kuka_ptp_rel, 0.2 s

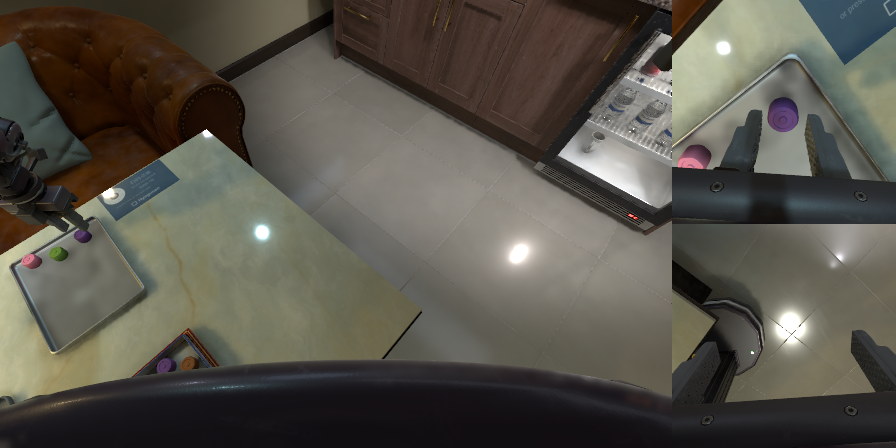R joints -15 147 10 83 -83 55 100, 458 -436 484, 0 0 -100, 0 -100 0, 110. L joints 77 43 -126 22 -59 35 -97, 518 594 55, 0 0 -100, 0 -100 0, 36. Torso joints 750. Base. Camera 125 -1 695, 51 -1 -86, -2 -100 0

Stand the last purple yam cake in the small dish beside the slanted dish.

R: PTP_REL {A1 0.10, A2 -0.04, A3 -0.01, A4 0.09, A5 -0.01, A6 -0.03, A7 0.02}
L: PTP_REL {A1 -3.44, A2 -2.95, A3 -3.26, A4 -4.65, A5 3.65, A6 4.76, A7 2.71}
L: GRIP(30.7)
